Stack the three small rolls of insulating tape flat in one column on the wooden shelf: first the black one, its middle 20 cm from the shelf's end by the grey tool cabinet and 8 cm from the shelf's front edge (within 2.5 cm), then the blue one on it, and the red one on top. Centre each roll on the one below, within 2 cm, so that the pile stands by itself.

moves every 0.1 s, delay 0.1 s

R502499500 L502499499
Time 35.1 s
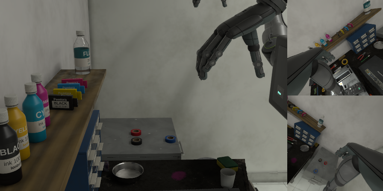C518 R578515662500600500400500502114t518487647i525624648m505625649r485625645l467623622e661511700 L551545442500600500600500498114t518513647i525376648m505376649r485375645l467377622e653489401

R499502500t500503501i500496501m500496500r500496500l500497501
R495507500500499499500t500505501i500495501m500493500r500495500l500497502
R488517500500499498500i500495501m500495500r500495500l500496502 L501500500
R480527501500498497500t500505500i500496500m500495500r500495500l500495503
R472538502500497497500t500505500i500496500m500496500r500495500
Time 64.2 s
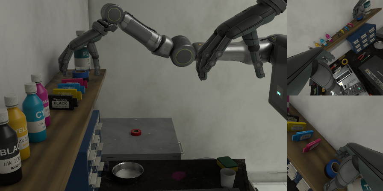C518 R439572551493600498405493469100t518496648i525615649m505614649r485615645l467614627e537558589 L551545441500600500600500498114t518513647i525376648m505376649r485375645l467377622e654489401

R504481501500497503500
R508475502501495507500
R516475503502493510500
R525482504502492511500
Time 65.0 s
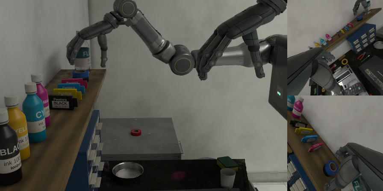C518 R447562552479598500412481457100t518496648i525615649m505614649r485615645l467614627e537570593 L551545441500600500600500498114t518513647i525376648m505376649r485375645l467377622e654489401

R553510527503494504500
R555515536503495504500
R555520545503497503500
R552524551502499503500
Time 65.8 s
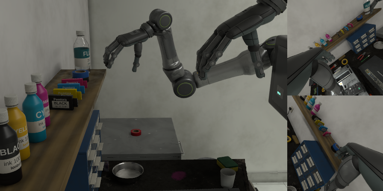C518 R478573576468595503418473449100t518496648i525615649m505614649r485615645l467614627e544602615 L551545442500600500600500498114t518513647i525376648m505376649r485375645l467377622e654489400

R519544561502505497500
R514545561501505496500
R510547560501505495500
R507548560500506495500
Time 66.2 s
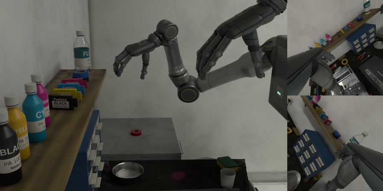C518 R484587595470595506415476453100t518496648i525615649m505614649r485615645l467614627e553613633 L551545441500600500600500498114t518513647i525376648m505376649r485375645l467377622e654489400

R504548559500506495500
R502549559499506495500
R501549558499506495500
R500550558499506496500
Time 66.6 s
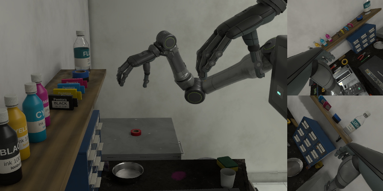C518 R486602614475597508411481458100t518496648i525615649m505614649r485615645l467614627e564621650 L551545442500600500600500498114t518513647i525376648m505376649r485375645l467377622e654489400

R499550557499506496500
R499550557499507496500
R499550557499507496500
R500550557499507496500
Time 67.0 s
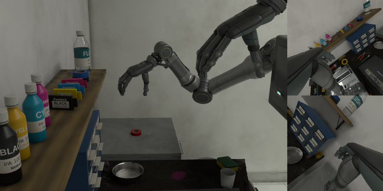C518 R485619633481598508408485465100t518496648i525615649m505614649r485615645l467614627e577625663 L551545442500600500600500498114t518513647i525376648m505376649r485375645l467377622e653489400

R500551557498507496500
R501551557498507497500
R501551557498507497500
R501551556498507498500
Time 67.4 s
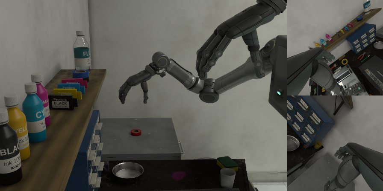C518 R485636651487599507405489472100t518496648i525615649m505614649r485615645l467614627e587627672 L551545442500600500600500498114t518513647i525376648m505376649r485375645l467377622e653489400

R502551555498508498500
R502552554498508498500
R503553554498508498500
R503554553498509499500
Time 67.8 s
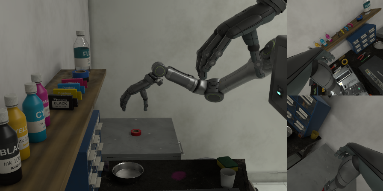C518 R485653669490599505402492480100t518496648i525615649m505614649r485615645l467614627e595628677 L551545442500600500600500498114t518513647i525376648m505376649r485375645l467377622e653489400

R503555549498509499500
R504556544498509500500
R503554535497508500500
R503549525497507500500
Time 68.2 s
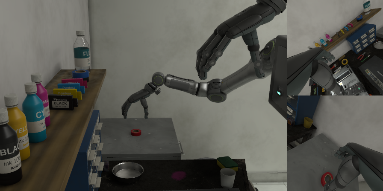C518 R485671686493600503401493490100t518496648i525615649m505614649r485615645l467614627e598629679 L551545442500600500600500498114t518513647i525376648m505376649r485375645l467377622e653489400

R502541514498506500500
R501530506498504501500
R501519501
R501510500
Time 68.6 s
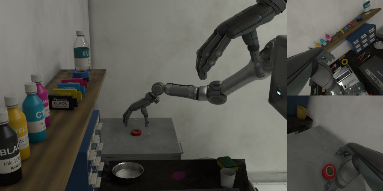C518 R486686693493600500400493497100t518496648i525615649m505614649r485615645l467614627e598632676 L551545442500600500600500498114t518513647i525376648m505376649r485375645l467377622e653489400

R501504499500501500500
hold
hold
hold
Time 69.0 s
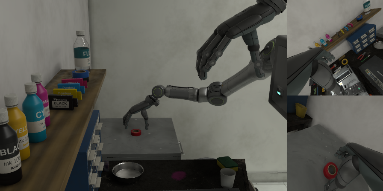C518 R486689693493600500400493499100t518496648i525615649m505614649r485615645l467614627e598633675 L551545442500600500600500498114t518513647i525376648m505376649r485375645l467377622e653489400

hold
hold
R499498499
R499498498
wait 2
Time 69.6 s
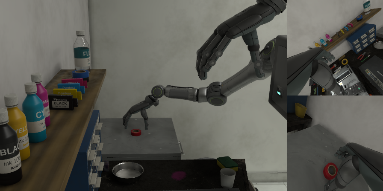C518 R486688692493600500400493499100t518496648i525615649m505614649r485615645l467614627e597633675 L551545442500600500600500498114t518513647i525376648m505376649r485375645l467377622e653489400

hold
R501505501l500499501
R501512501t500504500i500496500m500496500r500497500l500496502
R501518501t500507500i500493500m500493500r500493500l500493503
R501519501t500510500i500490500m500490500r500490500l500492503
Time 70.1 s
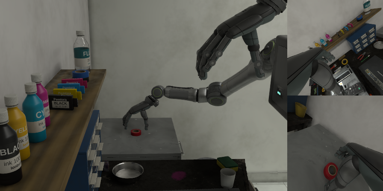C518 R486690692493600500400493499099t518497648i525614649m505614649r485614645l467613627e597633674 L551545442500600500600500498114t518513647i525376648m505376649r485375645l467377622e653489400

R501515501t499511500i500490500m500489500r500489500l500491502
R501510500t499511500i500489500m500489500r500489500l500490500
Rt500511500i500489500m500489500r500489500l500491499
Rt500510500i500489500m500489500r500489500
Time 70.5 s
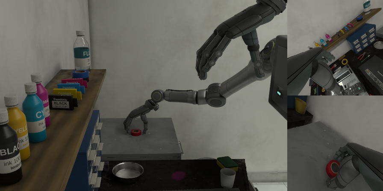C518 R486696693493600500400493499073t518510648i525601649m505601649r485601645l468601632e596634673 L551545442500600500600500498114t518513647i525376648m505376649r485375645l467377622e653489400

Rt500509500i500489500m500489500r500490500l500495499
Rt500509500i500495500m500494500r500495500l500496500
Rt500499500i500499500m500499500r500495500l500494500
Rt500503499i500499499m500499499
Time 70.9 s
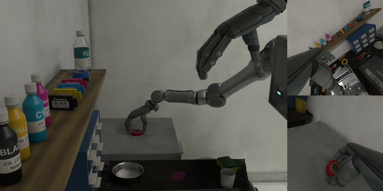C518 R486696693493600500400493499056t518517649i525590650m505591650r485589645l467593630e596634672 L551545442500600500600500498114t518513647i525376648m505376649r485375645l467377622e653489400

Rl500497500
Rt500506499i500497500m500496499r500497500l500497500
hold
R501498499
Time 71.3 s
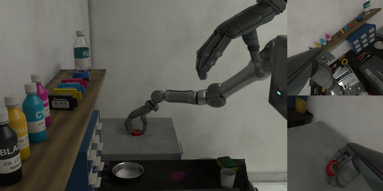C518 R486696693493600500400493499056t518517648i525590649m504591649r485585645l467588630e596634672 L551545442500600500600500498114t518513647i525376648m505376649r485375645l467377622e653489400

R501494500
R501488499
R500479499501498500500
R500471497502497501500
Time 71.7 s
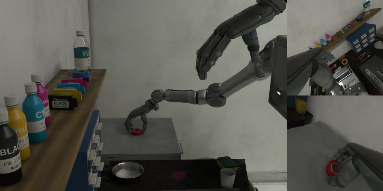C518 R486694693493600500400493499055t518517648i525589650m504591649r485584645l467587630e596634673 L551545442500600500600500498114t518513647i525376648m505376649r485375645l467377622e653489400

R500466495502496501500
R501465492502496501500
R501471491501496500500
R501479492501497500500
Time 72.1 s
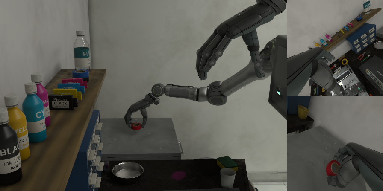C518 R485684691492600502400492494055t518517648i525589650m504591649r485584645l467587630e598632676 L551545442500600500600500498114t518513647i525376648m505376649r485375645l467377622e653489400

hold
R500494497
hold
hold
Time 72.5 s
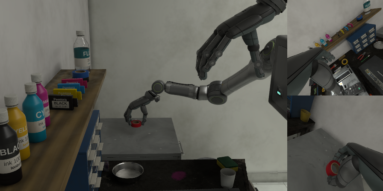C518 R485681690492600502401492492055t518517648i525589650m504591649r485584645l467587630e598632677 L551545442500600500600500498114t518513647i525376648m505376649r485375645l467377622e653489400

hold
R501492496500499500500
R500485491501498500500
R500473483501496501500
R499464474502494501500
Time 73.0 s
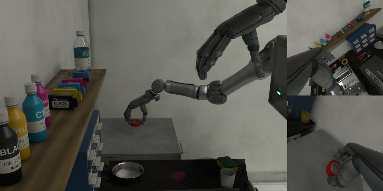C518 R485678688492600503401492491055t518517648i525589650m504591649r485584645l467587630e598631677 L551545442500600500600500498114t518513647i525376648m505376649r485375645l467377622e653489400

R499455464502493502500
R499449456502492502500
R499446450502492502500
R500445448502492502500
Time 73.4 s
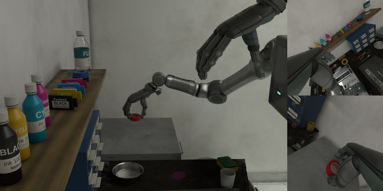C518 R484664677490599504402490483055t518517648i525589650m504591649r485584645l467587630e598631677 L551545442500600500600500498114t518513647i525376648m505376649r485375645l467377622e653489400

R500445447502492502500
R501446446502492503500
R501447446501492503500
R501447445501492504500
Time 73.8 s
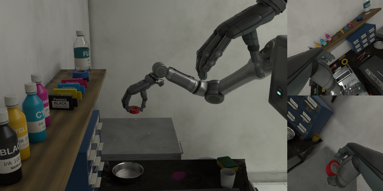C518 R484647660486599506404488475055t518517648i525589650m504591649r485584645l467587630e594630675 L551545442500600500600500498114t518513647i525376648m505376649r485375645l467377622e653489401

R502447445501493504500
R502447445501493504500
R503447445501493504500
R503447446501493504500
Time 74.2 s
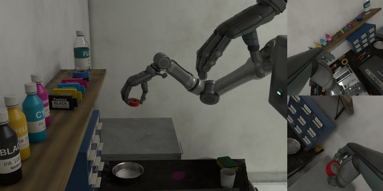C518 R485630642481598506407484467055t518517648i525589650m504591649r485584645l467587630e586629670 L551545442500600500600500498114t518513647i525376648m505376649r485375645l467377622e653489401

R503448446501493505500
R503448446501494505500
R503449445500494505500
R502448445500494505500
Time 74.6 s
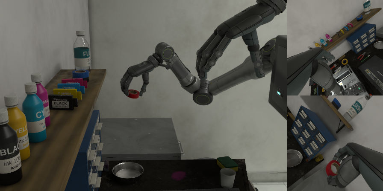C518 R485614624475597506411479460055t518517648i525589650m504591649r485584645l467587630e576626661 L551545442500600500600500498114t518513647i525376648m505376649r485375645l467377622e654489401

R502449445500494505500t499505500m501497499
R501449445500494504500
R499450445500494504500
R497451445500494504500
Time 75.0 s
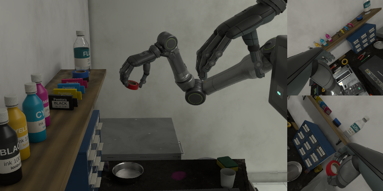C518 R485597606470595504415475454056t518516648i525589650m505591649r485584645l467587630e563621647 L551545442500600500600500498114t518513647i525376648m505376649r485375645l467377622e654489401

R493452445499494504500
R489453445499495503500
R484455445499496501500
R478457445498497500500
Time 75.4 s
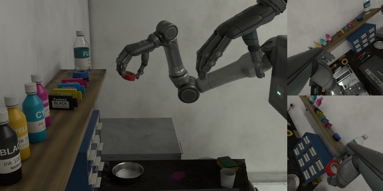C518 R482582588466594502419471449056t518516648i525589650m505591649r485584645l467587630e552613631 L551545441500600500600500498114t518513647i525376648m505376649r485375645l467377622e654489400

R471461445498497499500
R465464447498498498500
R458469450498500497500
R453472453498501496500
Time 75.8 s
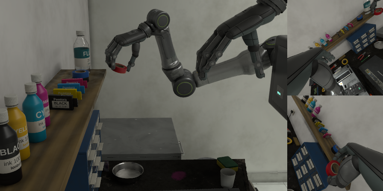C518 R473570570468595499420473447056t518516648i525589650m505591649r485584645l467587630e543600613 L551545441500600500600500498114t518513647i525376648m505376649r485375645l467377622e654489400

R450477459498503496500
R449480466498505496500
R451484475498506495500
R455488482497507495500
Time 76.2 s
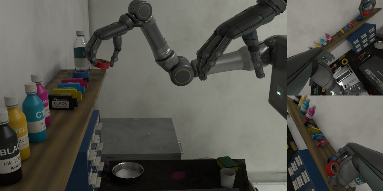C518 R457563556474597499416477450056t518516648i525589650m505591649r485584645l467587630e538582600 L551545441500600500600500498114t518513647i525376648m505376649r485375645l467377622e654489401

R459490488497508495500
R464494493497509495500
R469498497497510493500
R477503501498510492500
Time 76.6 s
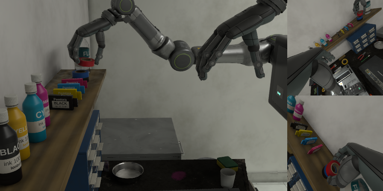C518 R444560550482598498411483458056t518516648i525589650m505591649r485584645l467587630e537564593 L551545441500600500600500498114t518513647i525376648m505376649r485375645l467377622e654489401

R485507503498509492500
R493511504499507493500t501506500m500497500
R498514504499505495500
R500515504
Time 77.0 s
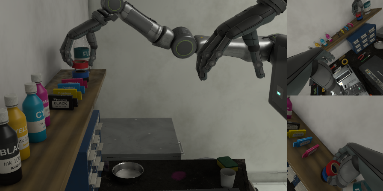C518 R439562550492600498406492466056t518517648i525589650m505591649r485584645l467587630e538549588 L551545441500600500600500498114t518513647i525376648m505376649r485375645l467377622e654489401

R501513503
R502509502
R503505502
hold
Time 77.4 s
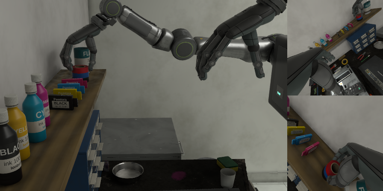C518 R438567550493600498406493468055t518517648i525589650m505591650r485584645l467587630e538551588 L551545441500600500600500498114t518513647i525376648m505376649r485375645l467377622e654489401

hold
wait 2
Rt500503500i500499500m500498500
R501500501t500501500i500499500m500499500
Rt500499500i500501500m500501500r500501500l500501500
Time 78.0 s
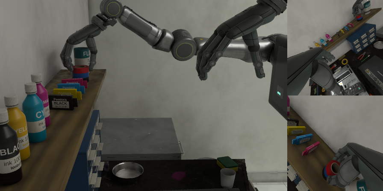C518 R439567550493600498406493468055t518517648i525589650m505591650r485584645l467587630e538552588 L551545441500600500600500498114t518513647i525376648m505376649r485375645l467377622e654489401

hold
R502500502t500499500i500502500m500502500r500502500l500502500
Rt500498500r500502500l500502500
Rt500495500i500505500m500505500r500505500l500505500
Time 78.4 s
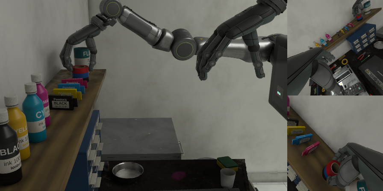C518 R438567550493600498406493468058t518515648i526590650m505593650r485585645l467588630e538552588 L551545441500600500600500498114t518513647i525376648m505376649r485375645l467377622e654489401

Rt500493500i500510500m500508500r500511500l500511500
Rt500492500i500512500m500510500r500514500l500517500
Rt500491499i499512499m500510499r500515500l501512500
R504499502t500490499i499511499m500510499r500516499l501509499
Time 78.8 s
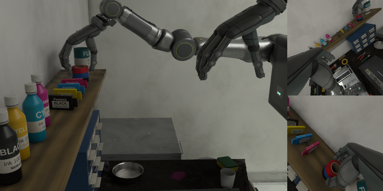C518 R438567550493600498406493468073t518509648i526600650m505600650r485596645l467600630e538552588 L551545441500600500600500498114t518513647i525376648m505376649r485375645l467377622e654489401

R505499503t500489500i500511500m500511500r500514499l500510497
Ri500508500m500508500r500510500l499510496
Rt500497500r500505500
hold
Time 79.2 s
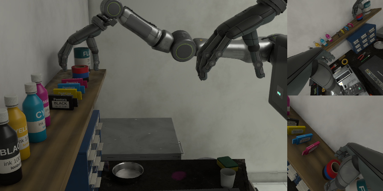C518 R439567551493600498406493468099t518496648i525614649m505613650r485613645l467613627e538553589 L551545441500600500600500498114t518513647i525376648m505376649r485375645l467377622e654489401

Rl500501500
hold
R502498501l501499501
R502493502l500499500
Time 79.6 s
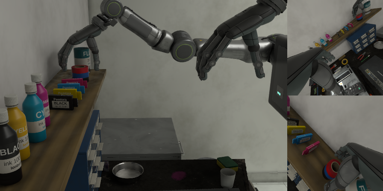C518 R439567551493600498406493468100t518497648i525615649m505614649r485615645l467616626e538553589 L551545441500600500600500498114t518513647i525376648m505376649r485375645l467377622e654489401

R503487502
R507479502499500503500l500501500
R512473501498500506500
R519475501497499509500
